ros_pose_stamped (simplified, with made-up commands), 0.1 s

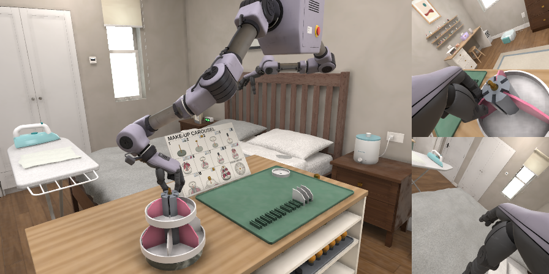R 439 -412 404, 19 2 -98, 98 -7 19, 96, tips 15 -12 123, 26 105 124, 5 106 125, -16 106 122, -40 102 103. L 143 597 188, -7 -5 -100, 81 58 -9, 3, tips 15 -36 125, 21 -55 126, 5 -55 125, -12 -43 56, -28 -40 51. Base. Camera -468 1188 603, 59 -76 -26, -79 -61 -4
right_pose: {position: {x: 0.4387, y: -0.4121, z: 0.4038}, orientation: {x: 0.728, y: 0.678, z: 0.075, w: 0.059}}
right_gripper: {position: 0.0960}
right_thumb: {thumb_x: 0.0150, thumb_y: -0.0121, thumb_z: 0.1231}
right_index: {index_x: 0.0259, index_y: 0.1054, index_z: 0.1244}
right_middle: {middle_x: 0.0050, middle_y: 0.1063, middle_z: 0.1253}
right_ring: {ring_x: -0.0161, ring_y: 0.1062, ring_z: 0.1217}
right_little: {little_x: -0.0397, little_y: 0.1020, little_z: 0.1032}
left_pose: {position: {x: 0.1430, y: 0.5968, z: 0.1879}, orientation: {x: -0.455, y: -0.890, z: 0.039, w: 0.022}}
left_gripper: {position: 0.0032}
left_thumb: {thumb_x: 0.0146, thumb_y: -0.0365, thumb_z: 0.1248}
left_index: {index_x: 0.0211, index_y: -0.0548, index_z: 0.1259}
left_middle: {middle_x: 0.0050, middle_y: -0.0546, middle_z: 0.1254}
left_ring: {ring_x: -0.0118, ring_y: -0.0430, ring_z: 0.0558}
left_little: {little_x: -0.0278, little_y: -0.0403, little_z: 0.0512}
base: {forward: 0.0000, left: 0.0000, turn_left: 0.000}

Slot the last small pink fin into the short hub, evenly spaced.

right_pose: {position: {x: 0.4388, y: -0.4119, z: 0.4037}, orientation: {x: 0.728, y: 0.679, z: 0.074, w: 0.059}}
right_thumb: {thumb_x: 0.0150, thumb_y: -0.0120, thumb_z: 0.1231}
left_pose: {position: {x: 0.1433, y: 0.5958, z: 0.2069}, orientation: {x: -0.455, y: -0.890, z: 0.039, w: 0.022}}
left_gripper: {position: 0.0128}
left_thumb: {thumb_x: 0.0146, thumb_y: -0.0305, thumb_z: 0.1248}
left_index: {index_x: 0.0221, index_y: -0.0608, index_z: 0.1259}
left_middle: {middle_x: 0.0050, middle_y: -0.0596, middle_z: 0.1254}
left_ring: {ring_x: -0.0118, ring_y: -0.0420, ring_z: 0.0588}
left_little: {little_x: -0.0278, little_y: -0.0393, little_z: 0.0532}
base: {forward: 0.0000, left: -0.0001, turn_left: 0.000}
